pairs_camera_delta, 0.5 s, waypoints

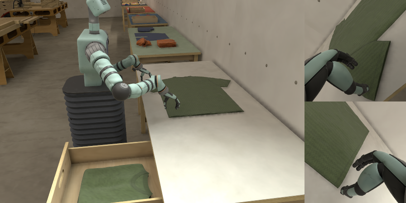R 118 36 1553, -1 91 42, 100 -2 7, 53, tips 13 6 105, 18 71 105, 4 72 105. L -48 -165 1991, 2 89 45, -99 7 -10, 50, tips 13 -8 104, 18 -71 105, 4 -72 105. Base. Camera 1594, -2 -90 -44

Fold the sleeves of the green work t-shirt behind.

R: position x=+18 y=+14 z=+26 rotation rx=+1.6 ry=-2.2 rz=-2.9 grip=-4 thumb thumb_x=+0 thumb_y=+2 thumb_z=+0 index index_x=+0 index_y=-2 index_z=+0 middle middle_x=+0 middle_y=-3 middle_z=-1 | L: position x=-6 y=+11 z=+12 grip=-2 thumb thumb_x=+0 thumb_y=-1 thumb_z=+1 index index_x=+0 index_y=+1 index_z=+0 middle middle_x=+0 middle_y=+2 middle_z=+0 | base forward=+0 left=+0 turn_left=+0.0
